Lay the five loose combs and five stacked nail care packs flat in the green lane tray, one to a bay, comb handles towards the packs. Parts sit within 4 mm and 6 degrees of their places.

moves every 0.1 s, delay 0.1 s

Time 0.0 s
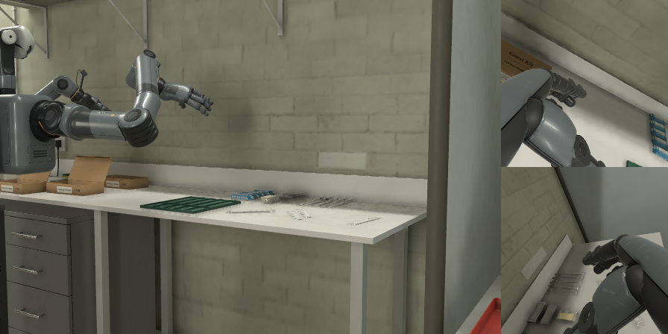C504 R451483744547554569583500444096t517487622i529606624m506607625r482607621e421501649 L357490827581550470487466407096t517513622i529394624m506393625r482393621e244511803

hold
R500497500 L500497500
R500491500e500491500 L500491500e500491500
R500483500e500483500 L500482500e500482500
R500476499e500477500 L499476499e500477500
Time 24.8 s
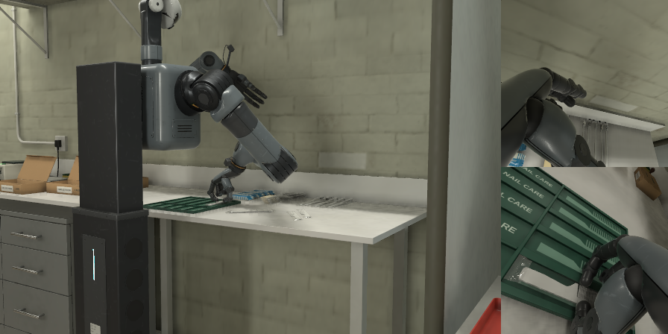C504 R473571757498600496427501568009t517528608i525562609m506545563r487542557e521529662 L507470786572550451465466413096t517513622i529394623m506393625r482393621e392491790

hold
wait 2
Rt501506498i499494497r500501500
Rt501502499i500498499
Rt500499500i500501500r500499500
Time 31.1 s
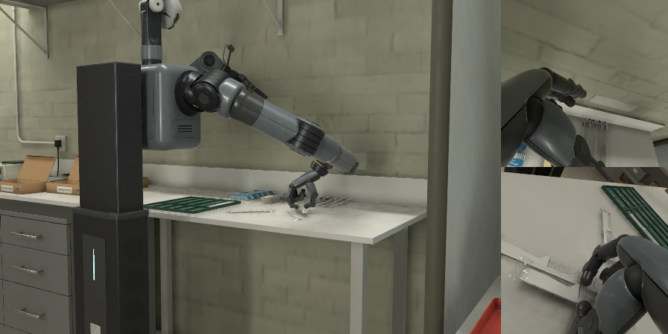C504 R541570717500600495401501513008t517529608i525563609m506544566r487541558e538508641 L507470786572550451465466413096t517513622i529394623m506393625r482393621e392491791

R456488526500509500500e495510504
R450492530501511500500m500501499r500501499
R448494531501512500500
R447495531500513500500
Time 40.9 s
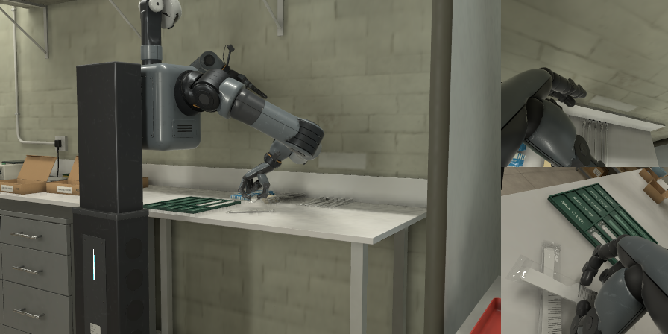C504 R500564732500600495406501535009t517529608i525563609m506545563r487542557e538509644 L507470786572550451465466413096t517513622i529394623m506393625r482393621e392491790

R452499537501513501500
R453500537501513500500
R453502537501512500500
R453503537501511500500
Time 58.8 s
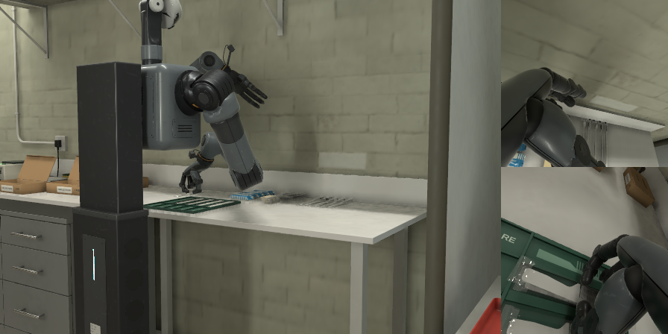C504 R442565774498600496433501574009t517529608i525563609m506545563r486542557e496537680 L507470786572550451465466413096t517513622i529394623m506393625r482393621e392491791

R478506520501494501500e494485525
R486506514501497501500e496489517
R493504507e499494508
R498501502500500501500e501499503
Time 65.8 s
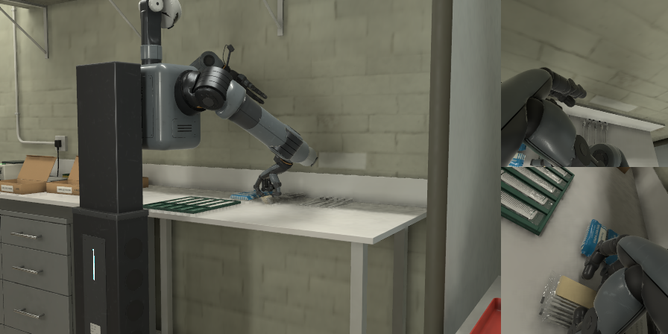C504 R517569779497600497427500569021t518521607i526572609m506544575r487540567e526513682 L507470786572550451465466413096t517513622i529394623m506393625r482393621e392491790

R503498500t499499501
R504500498
R502502498t500500499
R500503499t500500499
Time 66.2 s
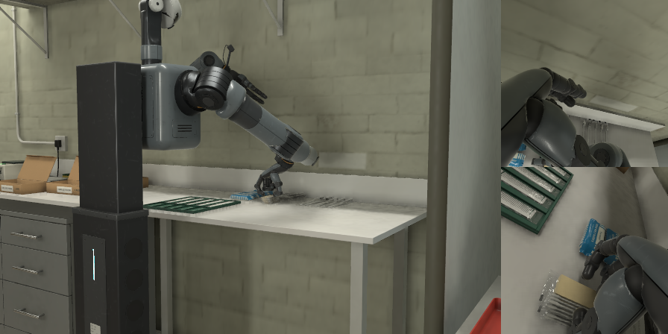C504 R518568779497600497427500569022t517520608i526572609m506544575r487540567e527513682 L507470786572550451465466413096t517513622i529394623m506393625r482393621e392491790

hold
hold
hold
R500500500t500505500i499495500
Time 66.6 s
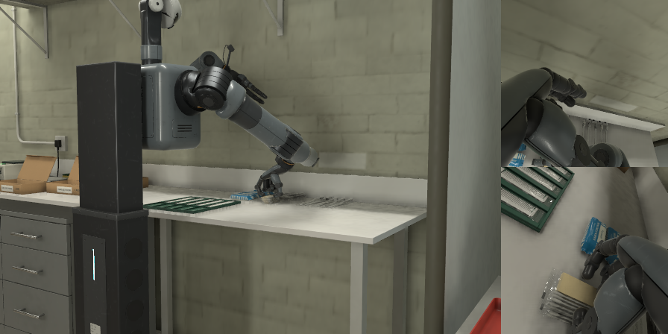C504 R518569779497600497427500569022t517520607i526572609m506544575r487540567e526513682 L507470786572550451465466413096t517513622i529394623m506393625r482393621e392491790

hold
hold
Rt500499500i500499500
Rt501502499i500496498m500500499r500500499
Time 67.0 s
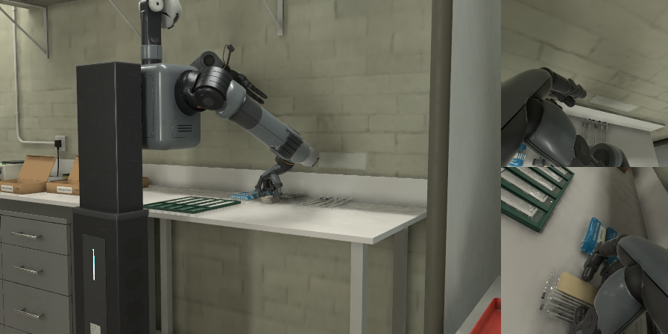C504 R518569779497600497427500569017t517523608i526569609m506544575r487540567e526513682 L507470786572550451465466413096t517513622i529394623m506393625r482393621e392491790

Rt501503499m500500497r500500497
Rt501505499i500495498
Rt501506498i500494498m500500497r500500497
Rt501506498i500493498m500500497r500500497
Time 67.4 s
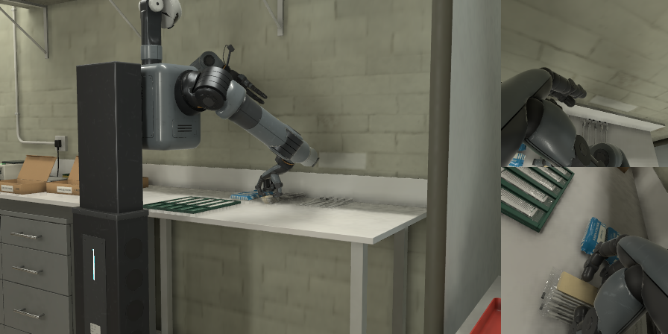C504 R518569779497600497427500569017t517522608i526569609m506544572r487540564e526513682 L507470786572550451465466413096t517513622i529394623m506393625r482393621e392491790

Rt501507498m500500497r500500497
Rt501508498i500491497m500500497r500500497
hold
R500498500m500500497r500500497
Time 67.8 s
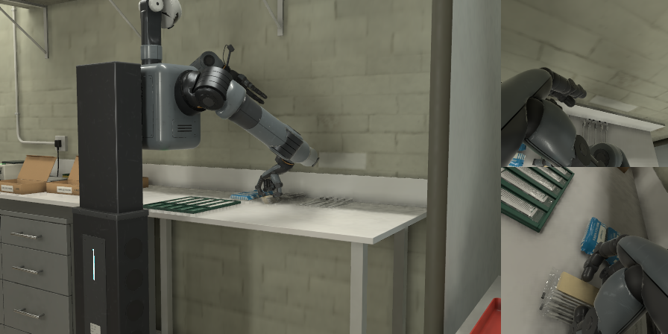C504 R518569779497600497427500569017t517523608i526569609m506544568r487540561e526513682 L507470786572550451465466413096t517513622i529394623m506393625r482393621e392491790

R500493500
R496488497
R489484492m500501498r500501499
R479485483
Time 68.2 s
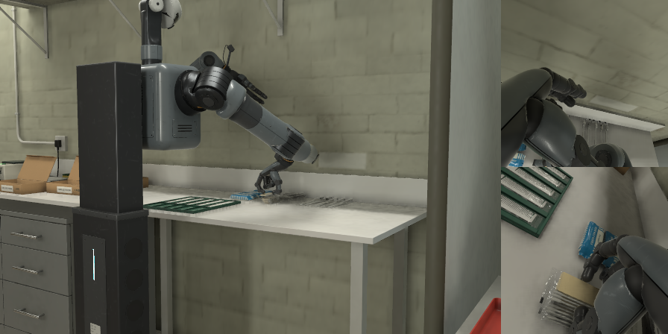C504 R517566778497600497427500569017t517523608i526569609m506544566r487540558e527512681 L507470786572550451465466413096t517513622i529394623m506393625r482393621e392491790

R468488473
R459492466m500501498r500501499
R454495463e504510468
R451498462e501510469
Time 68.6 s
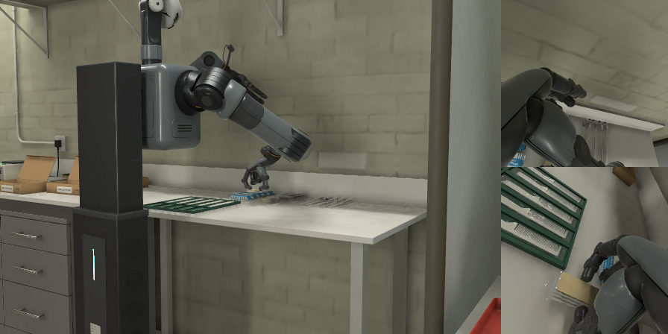C504 R502561766498600497428500569018t517523608i526569609m506545564r487542557e531514669 L507470786572550451464466413096t517513622i529394623m506393625r482393621e392491790

R451501461e500509471
R451503461
R452505461
R453506462
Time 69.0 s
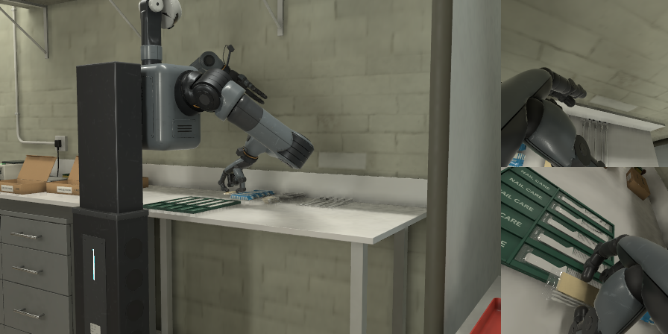C504 R479562747498600497428500569018t517523608i526569609m506545563r487542557e531519654 L507470786572550451464466413096t517513622i529394623m506393625r482393621e392491790

R452507461499499501500
R456508465
R462509470
R471509477
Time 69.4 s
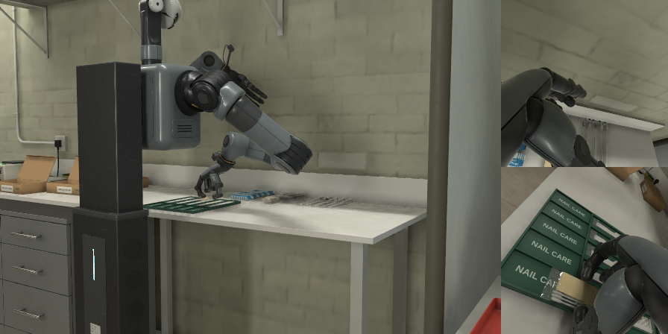C504 R462565733497600497427500568018t517523608i526569609m506545563r487542557e530521648 L507470786572550451464466413096t517513622i529394623m506393625r482393621e392491790

R479508483
R487506489
hold
hold
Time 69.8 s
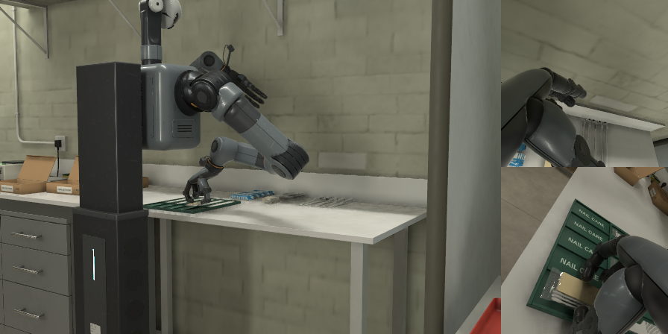C504 R454568727497600496427500568018t517523608i526569609m506545563r487542557e527524644 L507470786572550451464466413096t517513622i529394623m506393625r482393621e392491790

hold
hold
R500504501500499500500
R499509501
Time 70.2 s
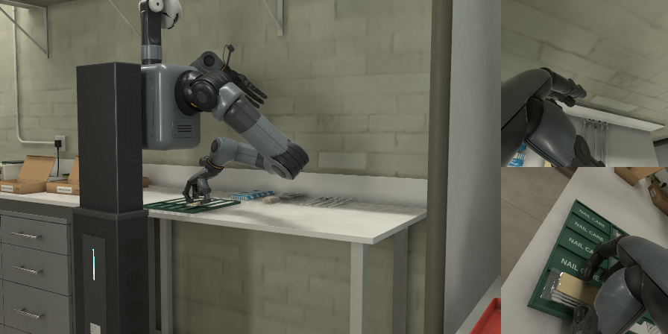C504 R454568727497600496427500568018t517523608i526569609m506545563r487542557e527524644 L507470786572550451465466413096t517513622i529394623m506393625r482393621e392491790

R499510501
R500510500
hold
R500502500
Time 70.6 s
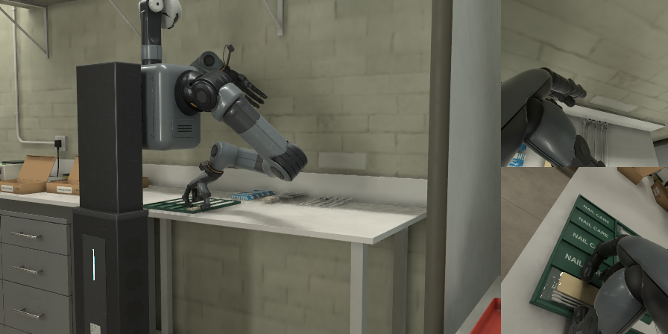C504 R454571727497600496426500568018t517523608i526569609m506545563r487542557e526525644 L507470786572550451465466413096t517513622i529394623m506393625r482393621e392491790

hold
hold
R500500500
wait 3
Rt501505498i500495498
R500501500t500501500i500499500
Rt500499500i500501500
Rt500498500i500502500
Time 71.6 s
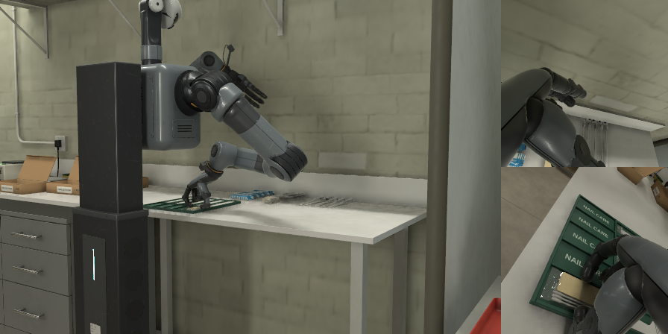C504 R454571727497600496426500568018t517523608i526569609m506545563r487542557e526525644 L507470786572550451465466413096t517513622i529394623m506393625r482393621e392491790

Rt500497500i500503500
R500501500t500497500i500503500
Rt500497500i500503500
Ri500503500
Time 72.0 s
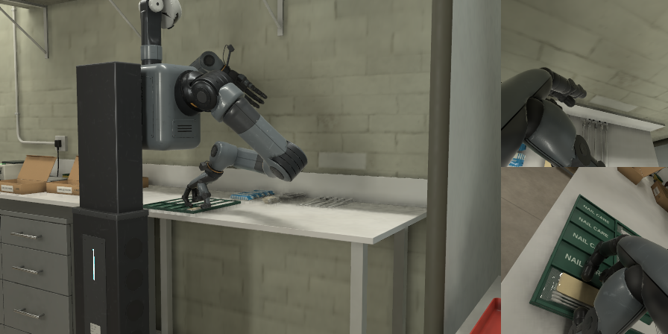C504 R454572727497600496426500568022t517520608i526571609m506545563r487542557e526525644 L507470786572550451465466413096t517513622i529394623m506393625r482393621e392491790

R500499500t500498501i500503501
R500495500
R502490501502500500500
R505486504507500501500t500501500m500499505r500499504
R511485508513500501500i500499499m500498507r500499505
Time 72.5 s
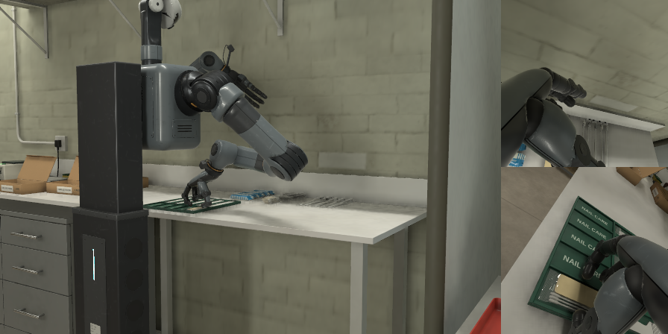C504 R454569728497600497426500568025t517518608i526574610m506545563r487542557e526525644 L507470786572550451465466413096t517513622i529394623m506393625r482393621e392491790

R518486513518500501500t501502499m500499508r500499505
R524488517522500501500m500500507r500499506
R528491522525500500500m500500505r500499505
R533492526526500497500e505487481
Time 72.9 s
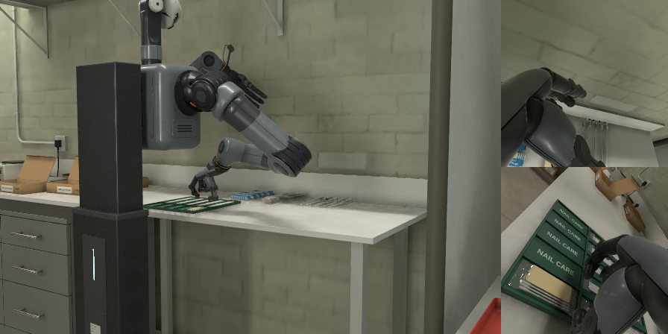C504 R461563734496597522427482565023t517519608i526573609m506544571r487541563e528521635 L507470786572550451464466413096t517513622i529394623m506393625r482393621e392491790

R539492530525501495500
R545493535522502494500m500500501r500500501
R548495538515503492500
R550496540508503492500
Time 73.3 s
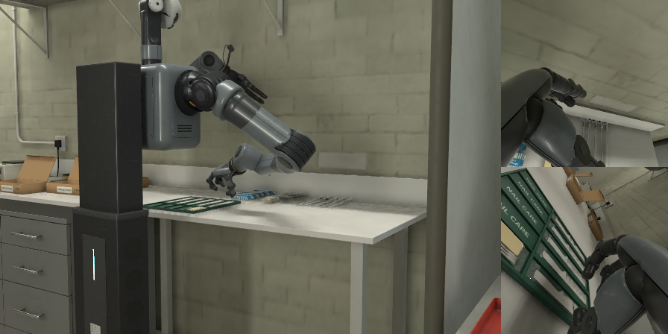C504 R477559747501584554425465557022t518520607i526573609m506544574r487540566e530517630 L507470786572550451465466413096t517513622i529394623m506393625r482393621e392491790

R549497541500503493500
R549497541493503495500
R549498541485503498500
R546500538480502501500
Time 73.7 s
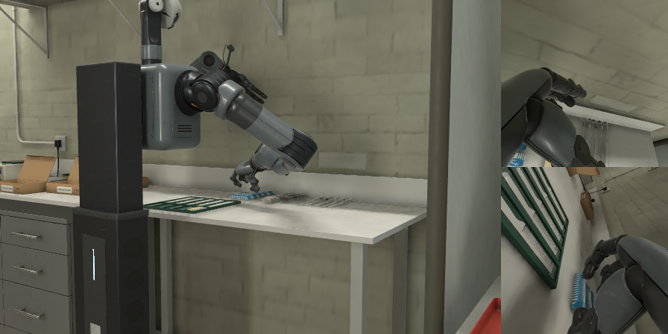C504 R499558765512582555424471559022t518520607i526573609m506544575r487540567e533516642 L507470786572550451465466413096t517513622i529394623m506393625r482393621e392491790

R539500533480501503500
R530501525483501504500
R522501518487501503500
R515501512491501502500
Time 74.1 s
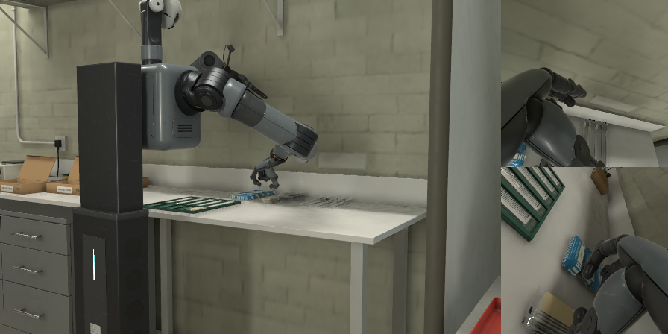C504 R516559778509595530426486566022t518520607i526573609m506544575r487540567e535510664 L507470786572550451465466413096t517513622i529394623m506393625r482393621e392491790

R507500506
R502500501499500500500
hold
hold
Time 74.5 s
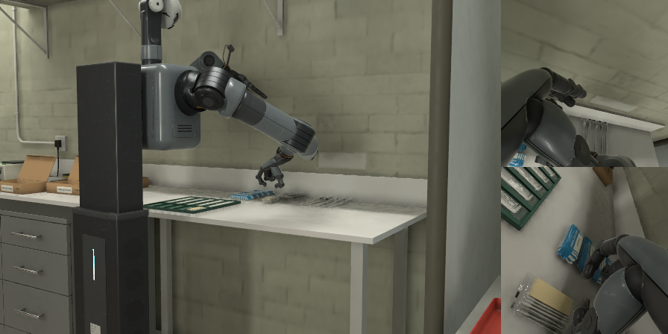C504 R520560781507597522427490567022t518520607i526573609m506544575r487540567e534508671 L507470786572550451465466413096t517513622i529394623m506393625r482393621e392491790

R500503500498500500500
R500506499496500501500
R499508498494500502500
R499510498492499503500
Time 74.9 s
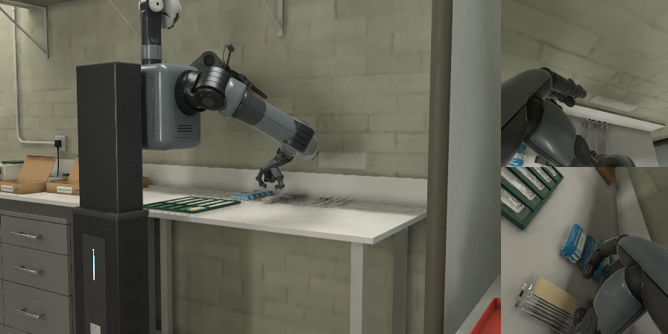C504 R520561781506598519427492567022t518520607i526573609m506544575r487540567e534508672 L507470786572550451465466413096t517513622i529394623m506393625r482393621e392491790

R499510497490499504500
R499511497489500504500
R500512498489500503500
R500511499491499503500
